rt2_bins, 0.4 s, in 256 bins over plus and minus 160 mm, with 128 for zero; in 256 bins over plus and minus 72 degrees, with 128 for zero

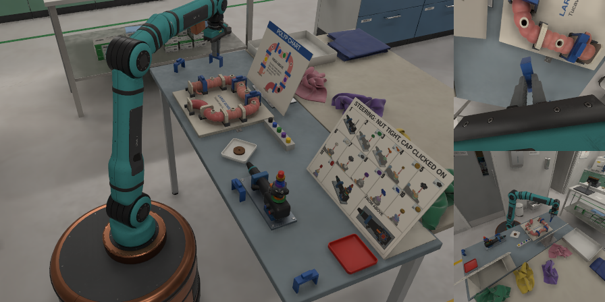R 712 217 998, 0 1 -100, -98 -18 0, 11. Base. Camera -420 -1108 1848, 52 58 -63, 74 -67 0

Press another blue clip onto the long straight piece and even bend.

0 110 88 122 128 128 91 255 128 128 128
